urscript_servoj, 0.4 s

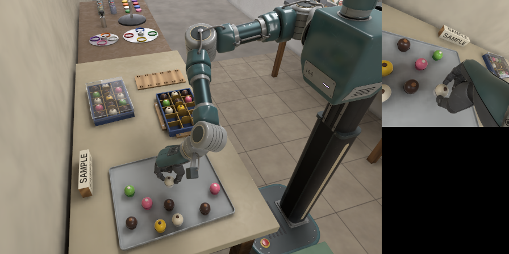R joints 83 7 -107 85 -132 87 -64, 577 62 911, 2 -1 -100, 86 -50 2, 14, tips 15 27 124, 15 68 125, 7 44 68, -10 40 60, -21 39 55. Torso joints 754. Base. Camera 653 523 1559, -22 -70 -68, -96 29 0
servoj([1.4468, 0.1305, -1.8616, 1.4808, -2.2984, 1.5231, -1.1114])
rq_move(219)
set_thumb([0.015, 0.027, 0.124])
set_index([0.015, 0.068, 0.125])
set_middle([0.007, 0.044, 0.068])
set_ring([-0.010, 0.040, 0.060])
set_little([-0.021, 0.039, 0.055])
set_torso([0.754])
set_base([0.000, 0.000, 0.0000])

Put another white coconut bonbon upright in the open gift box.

servoj([1.5231, 0.3387, -1.8552, 1.7755, -2.2758, 1.6081, -1.0399])
rq_move(255)
set_thumb([0.015, 0.034, 0.123])
set_index([0.016, 0.061, 0.124])
set_middle([0.007, 0.045, 0.065])
set_ring([-0.010, 0.041, 0.057])
set_little([-0.021, 0.040, 0.053])
set_base([0.000, 0.000, -0.0001])
